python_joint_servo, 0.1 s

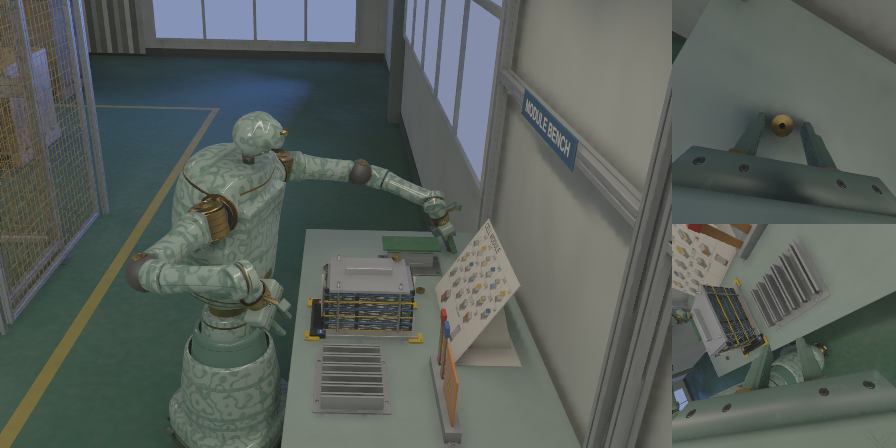R joints 111 96 -88 93 -91 105 -30, 421 -491 246, 26 52 -81, 1 -84 -54, 34. L joints 88 44 -95 45 -120 63 25, 675 509 20, 34 23 -91, 55 -83 0, 50. Torso joints 255. Base. Camera 961 -1740 1155, -28 86 -43, 95 32 2
right.servo_j([1.943, 1.676, -1.529, 1.622, -1.588, 1.835, -0.520])
right.gripper.move(0.034)
left.servo_j([1.535, 0.768, -1.664, 0.789, -2.103, 1.100, 0.442])
left.gripper.move(0.050)
torso.move(0.255)
base.move(0.000, 0.000, 0.000)

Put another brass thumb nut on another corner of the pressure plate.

left.servo_j([1.535, 0.770, -1.663, 0.787, -2.099, 1.100, 0.436])
